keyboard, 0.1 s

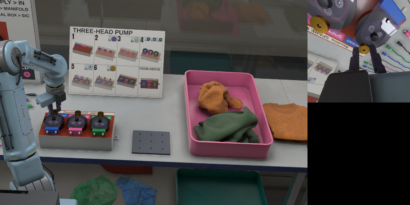R -317 1057 1305, 0 100 1, -68 0 -73, 24. Camera 1177, 3 61 79, 100 -5 0

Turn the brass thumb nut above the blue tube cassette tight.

> d1 s2 e12 x23
